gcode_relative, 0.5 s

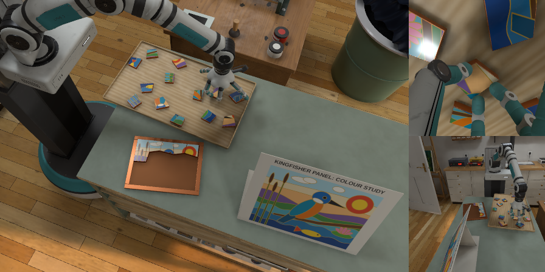R 693 203 32, 0 0 -100, -26 -96 0, 37, tips 0 -23 149, 112 -36 129, 14 22 149, -17 26 148, -112 -36 129. Base. Camera 842 -515 1113, -11 42 -90, 94 34 4

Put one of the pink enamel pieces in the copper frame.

G91 G1 X0.4 Y-0.1 Z11.9 A0.0 B0.0 C0.3 S22.6
